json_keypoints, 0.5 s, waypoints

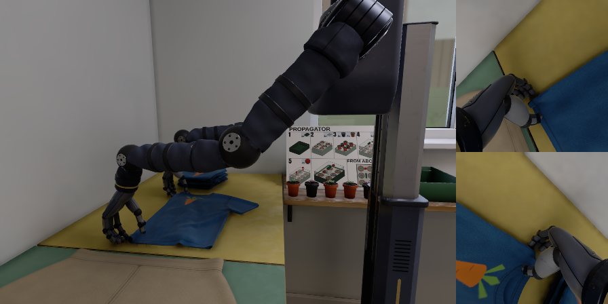R 626 -196 825, -37 0 -93, 93 1 -37, 47, tips 15 16 125, 21 77 125, 4 79 125, -13 78 121, -27 80 109. L 621 176 825, -37 -1 -93, -93 -1 37, 46, tips 15 -16 124, 21 -76 125, 4 -78 125, -13 -78 121, -28 -80 109. Base. Camera 203 848 1183, 19 -97 -17, -98 -19 -2
{"right": {"points": [669.9, -195.9, 936.2, 594.6, -196.8, 837.0, 656.6, -196.1, 812.4], "thumb": [15.1, 16.1, 124.6], "index": [21.3, 77.2, 124.9], "middle": [4.4, 78.6, 125.2], "ring": [-12.9, 77.6, 121.4], "little": [-27.4, 79.8, 109.3]}, "left": {"points": [665.6, 177.3, 936.2, 590.4, 176.0, 837.1, 651.6, 176.9, 812.6], "thumb": [15.1, -15.9, 124.2], "index": [20.9, -76.0, 125.4], "middle": [3.6, -77.7, 125.1], "ring": [-12.6, -78.1, 121.3], "little": [-27.6, -79.7, 109.1]}, "base": [0.0, 0.0, 0.000]}

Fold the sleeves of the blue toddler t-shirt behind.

{"right": {"points": [683.9, -195.1, 945.4, 609.8, -196.3, 844.9, 674.4, -195.7, 820.9], "thumb": [15.3, 16.2, 124.7], "index": [21.4, 83.0, 126.0], "middle": [3.6, 78.3, 125.2], "ring": [-12.8, 77.6, 121.4], "little": [-27.1, 79.6, 109.2]}, "left": {"points": [679.6, 176.6, 946.9, 606.0, 175.4, 846.3, 669.5, 176.4, 822.6], "thumb": [15.0, -15.5, 124.3], "index": [21.1, -78.7, 125.9], "middle": [4.4, -77.8, 125.1], "ring": [-12.6, -78.2, 121.3], "little": [-27.5, -79.9, 109.0]}}
